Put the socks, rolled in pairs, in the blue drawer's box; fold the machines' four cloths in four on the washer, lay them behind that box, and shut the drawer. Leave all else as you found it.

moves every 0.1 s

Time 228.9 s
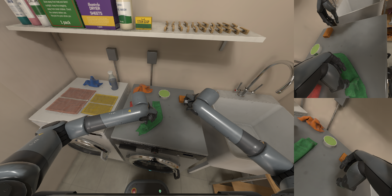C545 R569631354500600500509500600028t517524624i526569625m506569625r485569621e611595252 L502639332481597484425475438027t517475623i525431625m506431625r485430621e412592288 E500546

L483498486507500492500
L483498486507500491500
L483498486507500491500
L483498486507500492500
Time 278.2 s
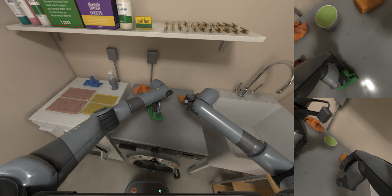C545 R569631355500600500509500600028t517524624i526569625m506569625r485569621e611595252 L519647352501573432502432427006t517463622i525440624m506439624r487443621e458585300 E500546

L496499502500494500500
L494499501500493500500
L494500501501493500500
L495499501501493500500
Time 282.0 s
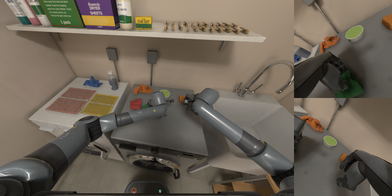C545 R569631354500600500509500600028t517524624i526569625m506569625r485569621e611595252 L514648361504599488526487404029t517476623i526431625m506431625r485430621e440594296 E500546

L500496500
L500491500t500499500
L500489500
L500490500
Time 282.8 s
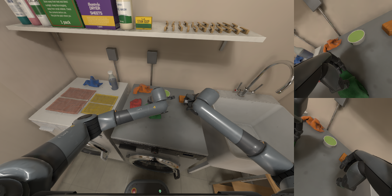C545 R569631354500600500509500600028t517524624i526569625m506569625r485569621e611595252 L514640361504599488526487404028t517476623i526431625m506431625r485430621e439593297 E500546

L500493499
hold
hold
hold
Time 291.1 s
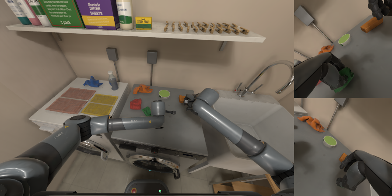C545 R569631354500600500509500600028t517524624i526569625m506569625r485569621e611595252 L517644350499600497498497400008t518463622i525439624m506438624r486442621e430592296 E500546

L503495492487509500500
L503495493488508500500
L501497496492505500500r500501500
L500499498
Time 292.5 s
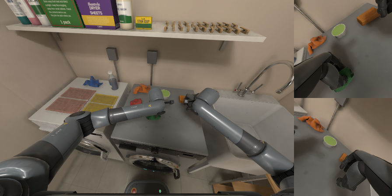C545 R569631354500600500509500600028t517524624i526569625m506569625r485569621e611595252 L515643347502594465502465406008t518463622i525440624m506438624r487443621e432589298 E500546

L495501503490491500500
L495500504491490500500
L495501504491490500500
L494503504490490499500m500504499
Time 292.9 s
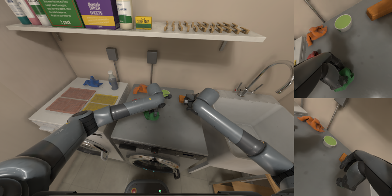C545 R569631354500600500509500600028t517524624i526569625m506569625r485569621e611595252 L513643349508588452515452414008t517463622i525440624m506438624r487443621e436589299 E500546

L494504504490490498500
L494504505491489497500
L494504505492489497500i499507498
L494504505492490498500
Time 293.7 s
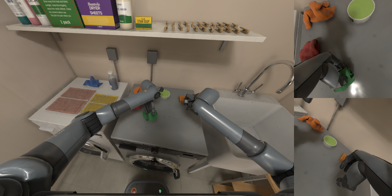C545 R569631354500600500509500600028t517524624i526569625m506569625r485569621e611595252 L509646352529575440533433433007t517464622i525440624m506439624r487443621e439590299 E500546

L496503504498496499500
L496503504498495499500
L497502504499496499500
L498501503499498500500
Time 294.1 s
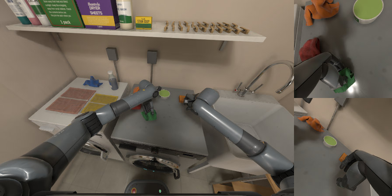C545 R569631354500600500509500600028t517524624i526569625m506569625r485569621e611595252 L508647354534573440535431437007t517464622i525440624m506439624r487443621e439590298 E500546

L499500501500499500500
hold
hold
hold
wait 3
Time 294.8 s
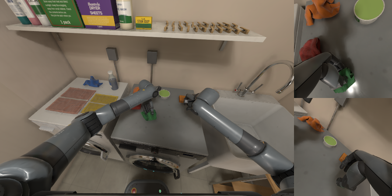C545 R569631354500600500509500600028t517524624i526569625m506569625r485569621e611595252 L508647354534573440536431437007t517464622i525440624m506439624r487443621e439590298 E500546

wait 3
Lt501491498i500505499m500503499
L500499500t501499500i500500499m500499500r500496500
Lt500507501i500495501m500496500r499492500
L500499500t500509501i501494501m500495500r499492499
L500499501504500502500t500509501i501494501m500496500r499494500
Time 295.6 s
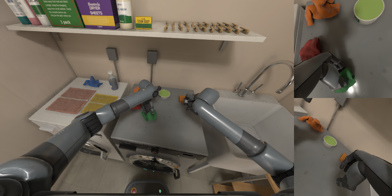C545 R569631354500600500509500600028t517524624i526569625m506569625r485569621e611595252 L508647354534573440536431437017t517469623i525436624m506435624r486437621e439590299 E500546

L499499501508500504500i500497500m500497500e494499500
L499500501509500505500t500501500m500499500r500498500
L499500501509500506500
R500500500 L499500501511500507500
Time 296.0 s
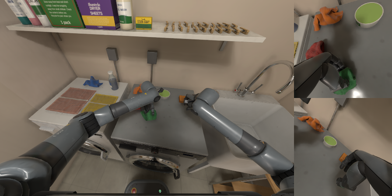C545 R569631355500600500509500600028t517524624i526569625m506569625r485569621e611595252 L507647356527584452541445427024t517473624i525433625m506433624r486433621e437590298 E500546

L499499502512500507500
L498499502511500506500
L498500502510500505500
L498500503509500505500
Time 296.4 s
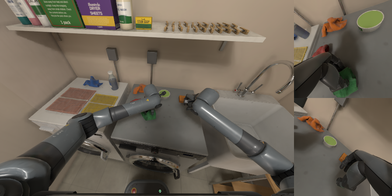C545 R569631355500600500509500600028t517524624i526569625m506569625r485569621e611595252 L506647357519592467545462420024t517473624i525433625m506433624r486433621e435591298 E500546

L498500503507500505500
L499500504506500504500
L499501504506500503500t500502500i500498500m500499500r500498500
L498500504506500503500
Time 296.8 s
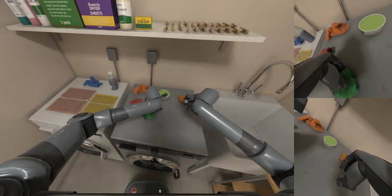C545 R569631355500600500509500600028t517524624i526569625m506569625r485569621e611595252 L505648359514596476547472416025t517474624i525432625m506433624r486432621e435591298 E500546

L497500503505500503500t500503500i500498500m500498500r500497500
L497500504505500503500m500498500
L497501504504500502500r500499500
L498501502502500501500
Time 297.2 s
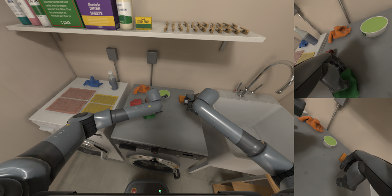C545 R569631355500600500509500600028t517524624i526569625m506569625r485569621e611595252 L504648361510598482548480415029t517476624i526431625m506431624r485430621e435591298 E500546

hold
hold
hold
L500495500
L500491500e498495503
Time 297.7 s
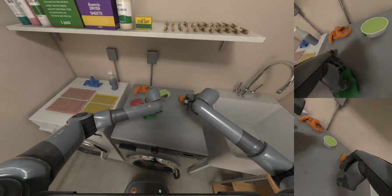C545 R569631355500600500509500600028t517524624i526569625m506569625r485569621e611595252 L504646361510598483548480415029t517477624i526431625m506430624r485430621e434591298 E500546

L500489501e498493504
L500488500
L500488500
L500489500
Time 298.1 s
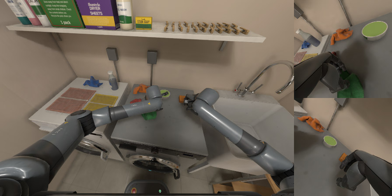C545 R569631355500600500509500600028t517524624i526569625m506569625r485569621e611595252 L504642361510598483548480415029t517477624i526431625m506430624r485430621e434588299 E500546

L498489500501502501500
L494489500502504501500t500502500i500497500m500497500r500497500
L488490501502506500500t500508500i501491500m500492500r499492500
L484492501503509500500t500513500i501486500m500486500r499488500
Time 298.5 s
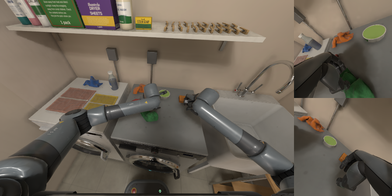C545 R569631355500600500509500600028t517524624i526569625m506569625r485569621e611595252 L500637361508599485542483411038t517481624i526425625m506426625r485425621e429587299 E500546

L480492502504512501500t500514500i501486500m500486500r499487500
L477492502505514501500
L476492502505514501500
L476493502505514501500r500498500
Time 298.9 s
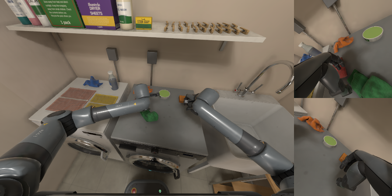C545 R569631355500600500509500600028t517524624i526569625m506569625r485569621e611595252 L491634363504600491523491403061t517492624i527414625m506414624r484415621e417585296 E500546

L477493502505514501500e471489491
L477493502505514501500
L476493502505514501500
L478493501504514501500
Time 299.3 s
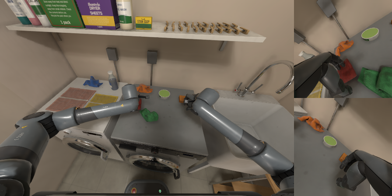C545 R569631355500600500509500600028t517524624i526569625m506569625r485569621e611595252 L480630364501600499501499400062t517493624i527414625m506414624r484414621e404580291 E500546

L486495501503508501500
hold
L500501500500500500500
hold
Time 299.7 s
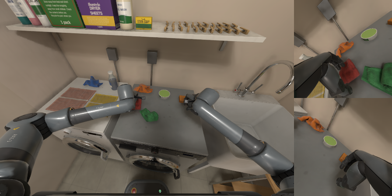C545 R569631355500600500509500600028t517524624i526569625m506569625r485569621e611595252 L478630364500600500497500400062t517493624i527414625m506414624r484414621e400579289 E500546

L502500499t500497500i500503500m500503500r500503500
L509501495500495500500t500495500i499505500m500505500r500505500
L516503490500491500500t500495500m500505500
L520505488500489500500t500495500m500501500
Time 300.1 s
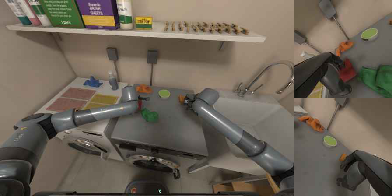C545 R569631355500600500509500600028t517524624i526569625m506569625r485569621e611595252 L483631361500600500505500400053t517488624i527419625m506418624r484418621e404581290 E500546

L521504488500488500500t500499500m500501500
L521504488500488501500t500497500i500503500m500502500e521508509
L521504488500489501500t500501500i500501500m500501500
L521504488500489500500
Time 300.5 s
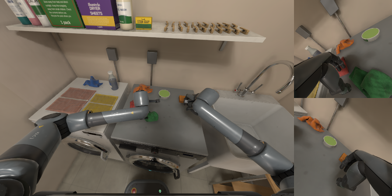C545 R569631355500600500509500600028t517524624i526569625m506569625r485569621e611595252 L492633356500600500523500403050t517487624i527420625m506419625r484419621e413585293 E500546

L520505487500489500500t500501500i500499500
L520504487500489500500
L520504488500489500500
L521504488500489500500
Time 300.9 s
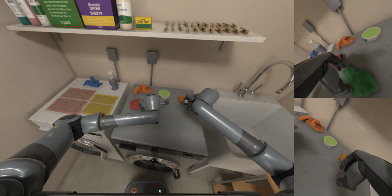C545 R569631355500600500509500600028t517524624i526569625m506569625r485569621e611595252 L501635350500600500540500408051t517487624i527420625m506419625r484419621e423590295 E500546

L521504488500489500500
L521504488500489500500e528506503
L519505488500489501500e526505502
L512509493504493503500
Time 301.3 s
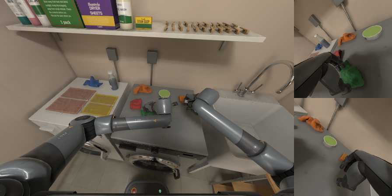C545 R569631355500600500509500600028t517524624i526569625m506569625r485569621e611595252 L509637345499600501554501416051t517487624i527420625m506419625r484419621e435593296 E500546

L505513497507498505500
L500516498508500505500
L500516498509501505500
L500516498509501506500
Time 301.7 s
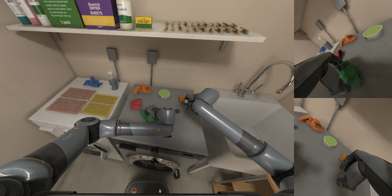C545 R569631355500600500509500600028t517524624i526569625m506569625r485569621e611595252 L510643345491599514553517417051t517487624i527420625m506419625r484419621e439595295 E500546

L501515499508500505500
L501512499505500503500
L500508500501500501500
L499507500
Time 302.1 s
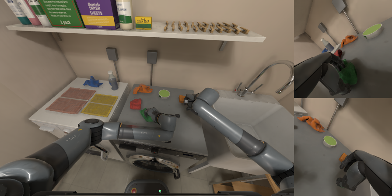C545 R569631355500600500509500600028t517524624i526569625m506569625r485569621e611595252 L509648345487597520553524418051t517487624i527420625m506419625r484419621e441597294 E500546

L499506500499500499500
L500506500499500499500
L500506500499500499500t500498500i500502500m500502500r500503500
L499505501t500496500m500501500r501506500
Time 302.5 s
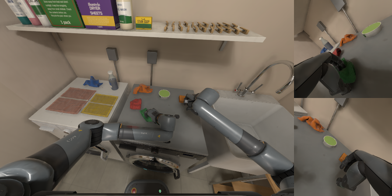C545 R569631355500600500509500600028t517524624i526569625m506569625r485569621e611595252 L510650345488597519553522418051t517487624i527420625m506419624r484419621e441598294 E500546

L498503502500500500500t501491500i500505500m500503500
L497503503t501486498i499507499m500504499r500504500
L498503503501500501500t501484497i499509499m500505499r500503500e500497502
L498503502t501487498i499509499m500506500r500505500
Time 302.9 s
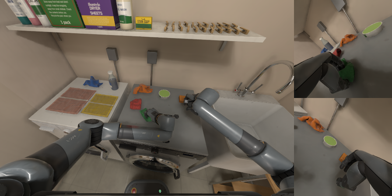C545 R569631355500600500509500600028t517524624i526569625m506569625r485569621e611595252 L509651346487597520553524419030t518472622i526426624m506424623r485426621e441597294 E500546

L499502502t500491498i499508499m500505500r500505500
L499502502500500501500t500494499i499508499m500505500r500505500
L499503501501500501500t500494499i499508499m500505500r500505500
L498503502501500501500m500505500
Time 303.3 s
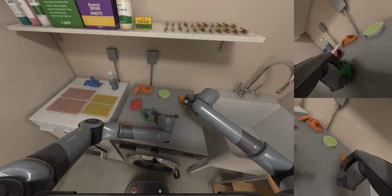C545 R569631355500600500509500600028t517524624i526569625m506569625r485569621e611595252 L508651347486597522553526419018t518465621i525432624m506430624r486432621e441597294 E500546

L498503502501500501500t500495499i499507499m500505500r500504500
L498503501501500501500t500496499m500504500r500504500
L498503501501500501500t500495499i499506499m500504500r500504500
L498504502501500501500i499506499m500504499
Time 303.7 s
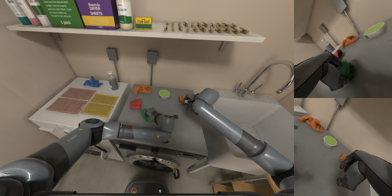C545 R569631355500600500509500600028t517524624i526569625m506569625r485569621e611595252 L508651348485596524552529420012t518463621i525435624m506433624r486436621e442597294 E500546

L498504502502500502500r500502500
L498504502502500502500t501495499i499506499m500504500r500502500
L498504502503500502500r500502500
L497504503504500502500t501494499i499506499r500502500
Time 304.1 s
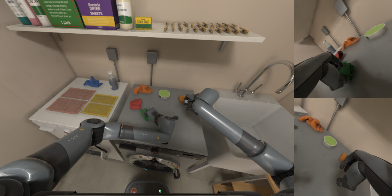C545 R569631355500600500509500600028t517524624i526569625m506569625r485569621e611595252 L507651349482594529551534421010t518463621i525437624m506435624r486438621e442597295 E500546

L497504503504500503500i499507498m500504499r500502500
L497504502504500504500t500493498r500502500
L498505502505500504500i499508498m500504499r500502500
hold
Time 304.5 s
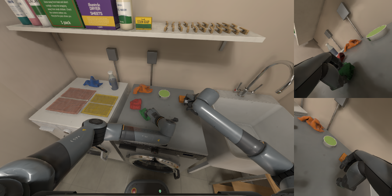C545 R569631355500600500509500600028t517524624i526569625m506569625r485569621e611595252 L507651350477591536549542424009t518462621i525437624m506436624r486440621e444597294 E500546

L499504501501500501500
L498504501t501493498m500504499r500501500
hold
Lr500502500
hold
Lm500504499
Lr500501499
L498503502499500500500
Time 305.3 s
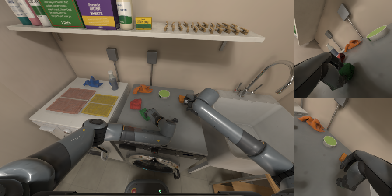C545 R569631355500600500509500600028t517524624i526569625m506569625r485569621e611595252 L507651350477590536549543424009t518462621i525437624m506436624r486441622e445597294 E500546

L497499503494500497500
L497495504488500493500i499508498m500504499
L497492504486500491500t500492498e485494504
L496490504486500491500i499508498m500504499r500501500e486493504
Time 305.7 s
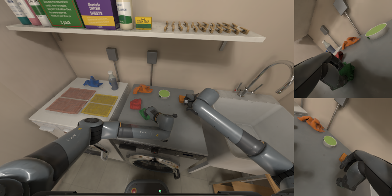C545 R569631355500600500509500600028t517524624i526569625m506569625r485569621e611595252 L506649350485596523552528419009t518463622i525438624m506437624r486441621e440595295 E500546

L496491505486500491500e487495502
L496493505486500491500t501490497i499508498m500504499r500502500e488497501
L497493505486500490500m500504499e489497501
L496494506485500490500t501489497m500504499
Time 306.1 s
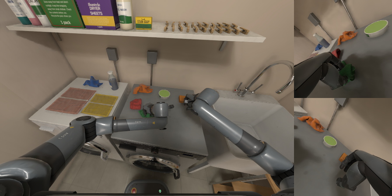C545 R569631355500600500509500600028t517524624i526569625m506569625r485569621e611595252 L505646352499600502554502416008t517464622i525439624m506438624r486443621e435594296 E500546

L496494506485500491500i499508497r500501500
L496495506486500491500t501488496m500504498r500501500
L496497506487500491500r500502500
L497500505487500491500i499508498m500504499
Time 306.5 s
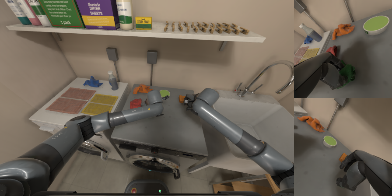C545 R569631355500600500509500600028t517524624i526569625m506569625r485569621e611595252 L504644354513597480553477418007t517464623i525440624m506439624r487444621e432593296 E500546

L497501505487500492500
L497502505487500492500
L497502505488500491500t501487496m500504499
L496503505488500492500i499508497
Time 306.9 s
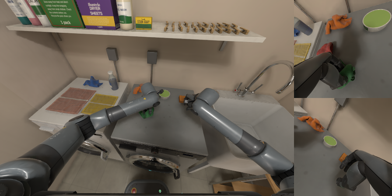C545 R569631355500600500509500600028t517524624i526569625m506569625r485569621e611595252 L503644355525589462548455425007t517464623i525440624m506440624r487445621e432593296 E500546

L495503506490500494500
L496502507492500495500t501486495i499509497m500505498r500501500
L495502508494500496500
L495502508494500496500
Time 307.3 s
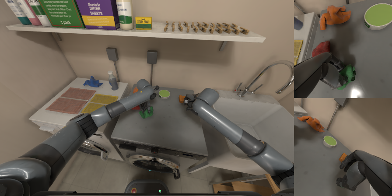C545 R569631355500600500509500600028t517524624i526569625m506569625r485569621e611595252 L502645357531582451544442431007t517464623i525441624m506440624r487445621e434591297 E500546

L495502507494499496500
L495502507494499496500
L494503508496500497500
L494503509498500498500
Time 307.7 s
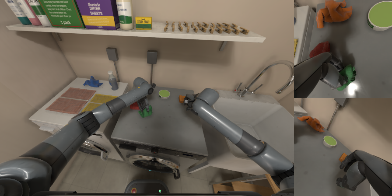C545 R569631355500600500509500600028t517524624i526569625m506569625r485569621e611595252 L499646361536574444541433438007t517464623i525441624m506441624r487445621e436590299 E500546

L494503509498500499500
L494503509498500499500
L496502506m500504499
hold
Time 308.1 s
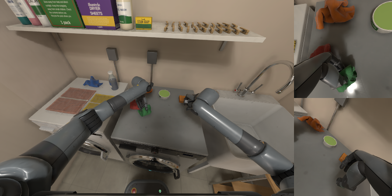C545 R569631355500600500509500600028t517524624i526569625m506569625r485569621e611595252 L497647364538572442539431439007t517464623i525441624m506441624r487446621e439588300 E500546

hold
hold
hold
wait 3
L498500502t501487496i499508498
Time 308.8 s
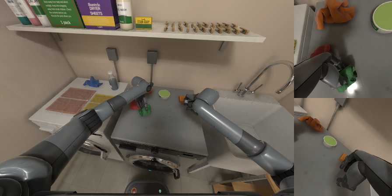C545 R569631355500600500509500600028t517524624i526569625m506569625r485569621e611595252 L497647365537573442540431439007t517464623i525441624m506441624r487446621e439588300 E500546

L497499504501500500500t501493498i500504499m500501499r500497500
L498499504504500502500t500504500i500496500m500495500r499492500
L499499502508500505500t500508500i501493500m500493500
L499499501510500507500t500508500i501493500m500494500r499491500e490501498
